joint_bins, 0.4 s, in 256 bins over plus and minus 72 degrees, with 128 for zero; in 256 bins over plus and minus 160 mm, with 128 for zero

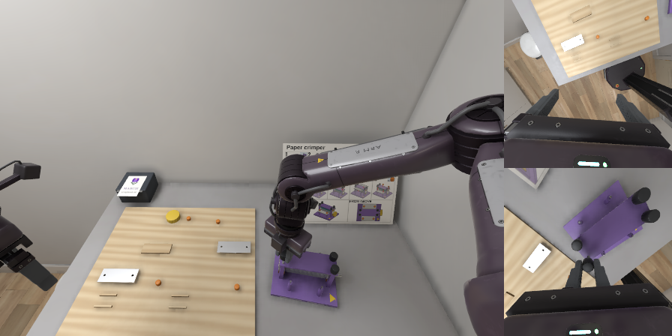R joints 106 45 -129 110 -61 2 -148, 436 -221 142, 0 0 -100, -88 -48 0, 21. L joints 145 46 -140 111 -73 31 98, 453 271 351, 0 0 -100, -71 -70 1, 110. Torso joints 876. Base. Camera 137 -27 737, 73 -25 -64, -32 -95 0

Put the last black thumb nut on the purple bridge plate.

127 128 128 127 129 127 128 28 128 128 128 128 128 128 128 255 128 128 128 128
